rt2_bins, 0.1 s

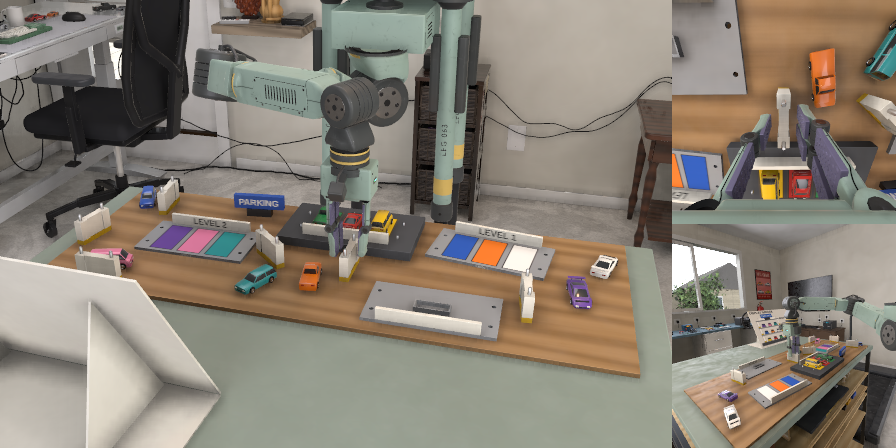R 666 64 63, 0 0 -100, -1 -100 0, 32. Base. Camera 1725 356 646, -86 -26 -45, -28 96 -1

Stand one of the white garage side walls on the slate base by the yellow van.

0 128 128 127 128 128 128 237 128 128 128
